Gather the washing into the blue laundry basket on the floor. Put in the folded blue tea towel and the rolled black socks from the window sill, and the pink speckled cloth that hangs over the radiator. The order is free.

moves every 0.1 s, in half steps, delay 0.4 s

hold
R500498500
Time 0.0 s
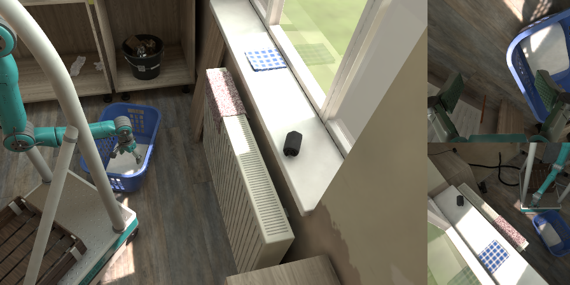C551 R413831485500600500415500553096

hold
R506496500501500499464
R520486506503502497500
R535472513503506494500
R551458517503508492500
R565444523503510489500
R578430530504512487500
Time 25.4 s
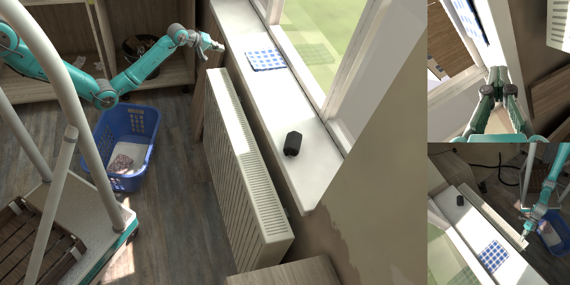C551 R522718561580549534445583510000

R554486486480498511500
R535492490486498508500
R517496494491500506500
R504498499
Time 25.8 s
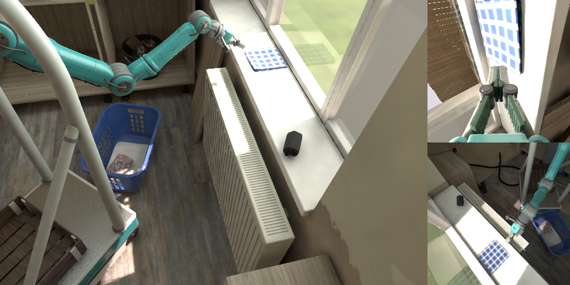C551 R544709554578558522441581494000

hold
hold
R499498499
hold
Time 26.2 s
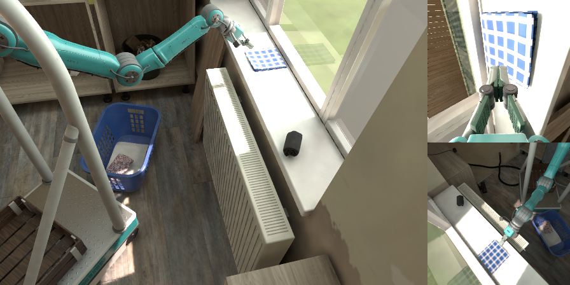C551 R551707553574565517437576486000

R506502500
R521512504
R540524509501500499500
R552540513
R554548515
R540548512
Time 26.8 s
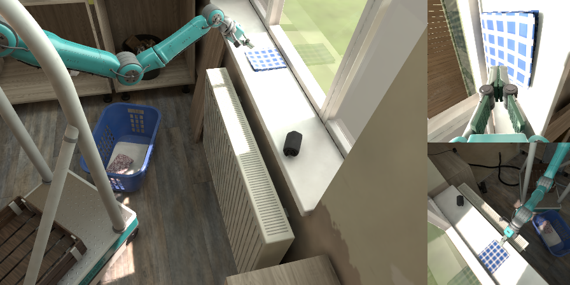C551 R552708553575565517437576486000

R523540506
R510528501
R503516500
R500506497
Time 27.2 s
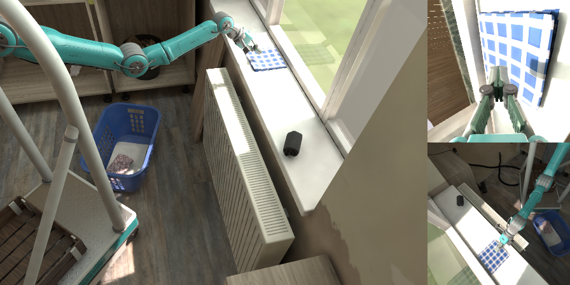C551 R563718556575564517437577486000

hold
hold
hold
R499502499
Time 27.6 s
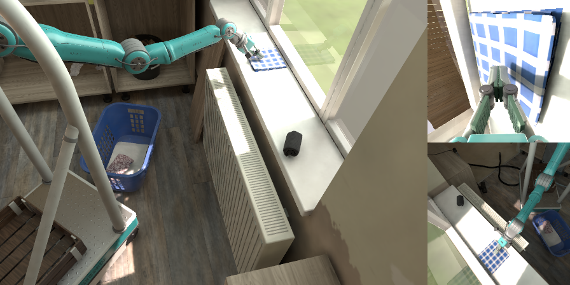C551 R565723557575564517437577486000

R499506499
R499508499
hold
R492508497
R484508496
R472508491
R462508490
R456508490
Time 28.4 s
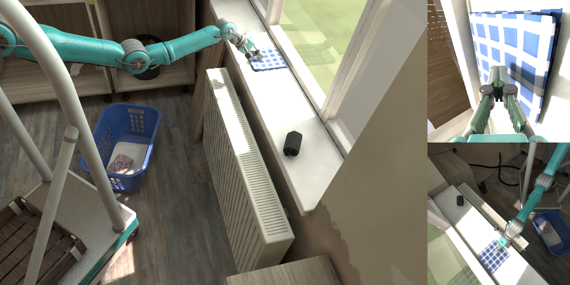C551 R565723557575564517438577486000

R456510490
R456510487
R456510487
R456508490
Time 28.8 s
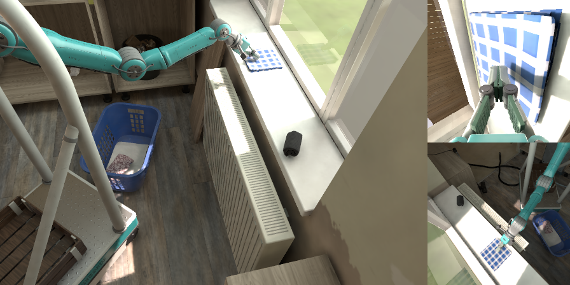C551 R559723556575563517438577486000

R456508490
R465508490
R472508491
R483508494
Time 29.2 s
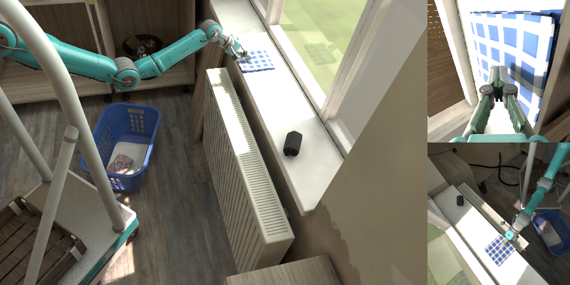C551 R549723553576563517438578486000

hold
R497508497
hold
hold
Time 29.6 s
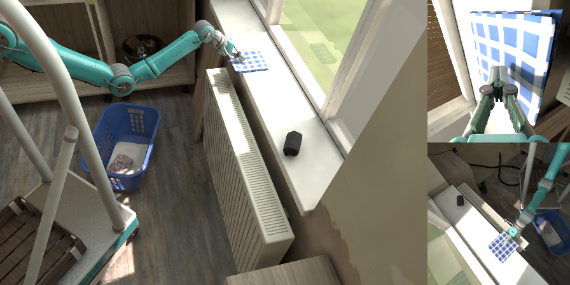C551 R543723552576563517438578486000

R490488496500500497500
R480478494501500493540
R466470491504500484540
R452472486507500476540
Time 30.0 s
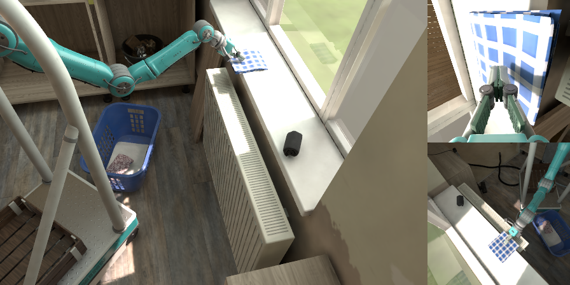C551 R543723552576563517438577486000

R438480483507500470540
R429492480507500465540
R429506480509500463524
R434516481509500463500
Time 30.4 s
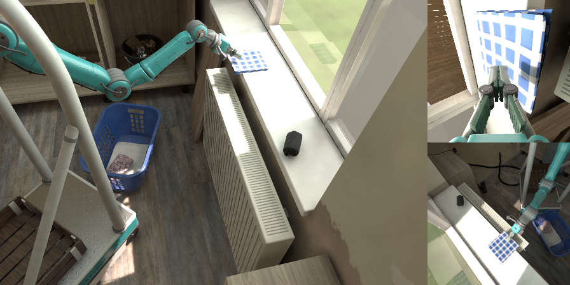C551 R536718550582554519447584489011

R451528484509500463500
R470538490509500463500
R499546499507500465500
R521550504506500469500
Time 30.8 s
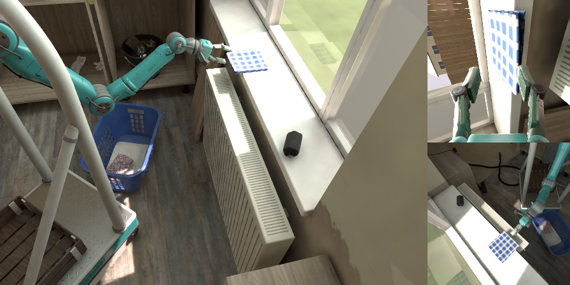C551 R521719546593530521471595494053

R544536510504500482500
R559512515503500492500
R559498512
R549498507
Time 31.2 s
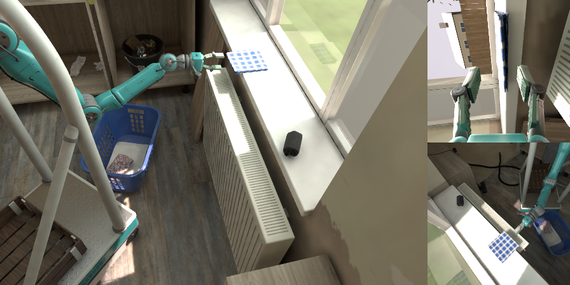C551 R519727546597507522493600498053

R535498505
R523498503
R510498501
hold
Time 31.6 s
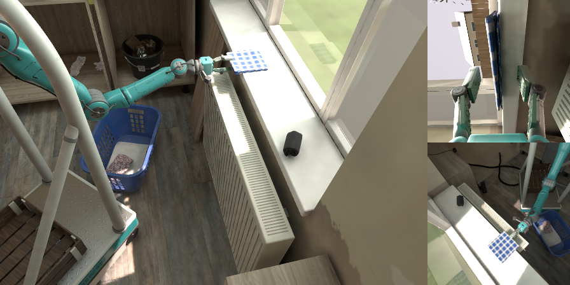C551 R530731549598500522500600500053

hold
R500500497500498500460
R500498497500498500460
R500498497500500500460
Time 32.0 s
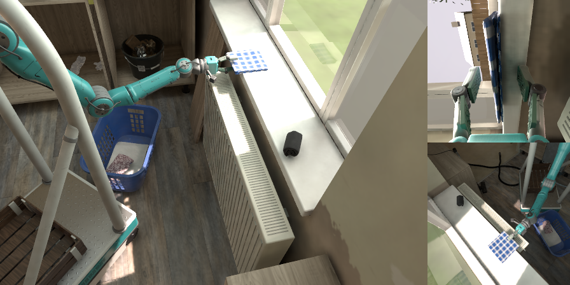C551 R535731550598501522499600500053

hold
hold
R499498499500500500460
R499500499500500500473
R499508499500500503500
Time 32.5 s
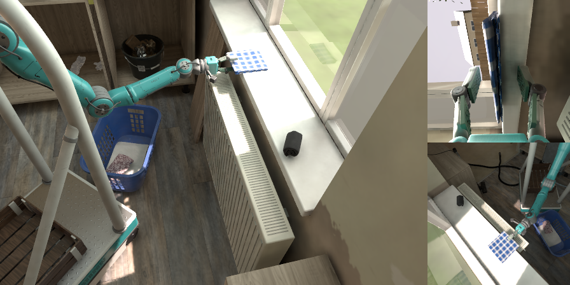C551 R535731550597501522499600500053

hold
hold
hold
R497502497
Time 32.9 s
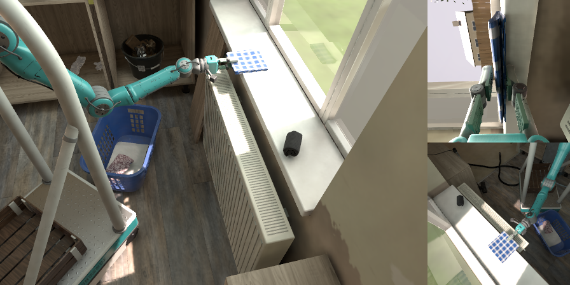C551 R535730550597499522501600500017

R494494497
R486478494
R479462493
R469454491
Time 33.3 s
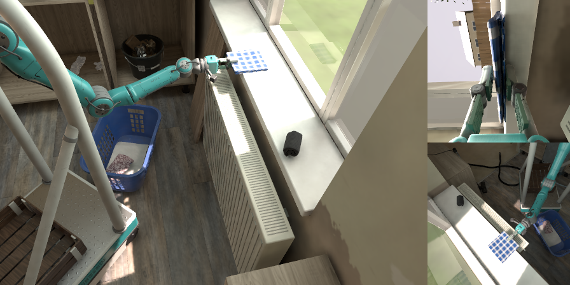C551 R535729550597499522500600500016

R462452490
R465462490
R472472491
R482482493
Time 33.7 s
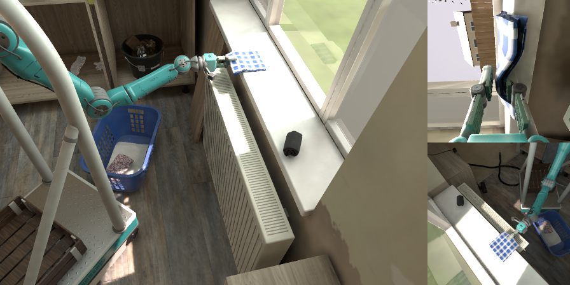C551 R532726549597501522499600500016

hold
hold
hold
hold
